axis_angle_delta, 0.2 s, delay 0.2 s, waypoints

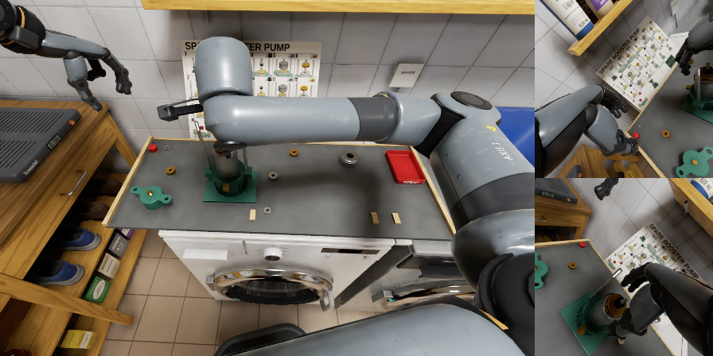R 525 2 197, -1 -2 -100, 99 11 -1, 72, tips 16 2 124, 28 91 125, 6 91 125, -13 41 66. L 618 217 276, -1 0 -100, -82 58 1, 52, tips 17 -12 124, 27 -81 125, 6 -81 125, -13 -40 66. Base. Head -12 52. Camera 124 -16 543, 61 -13 -78, -21 -98 0

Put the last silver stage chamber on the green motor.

right position: 1.0 -4.3 1.9; rotation: 0.30 -0.46 0.84 0.3; gripper: 7.3; thumb: 0.0 0.0 0.0; index: 0.0 0.0 0.0; middle: 0.0 0.0 0.0; ring: 0.0 0.0 0.0
left position: 0.0 0.0 0.0; rotation: 0.43 -0.37 -0.82 0.3; gripper: 5.3; thumb: 0.0 0.0 0.0; index: 0.0 0.0 0.0; middle: 0.0 0.0 0.0; ring: 0.0 0.0 0.0
base: 0.0 0.0 0.0
head: -0.7 -0.3
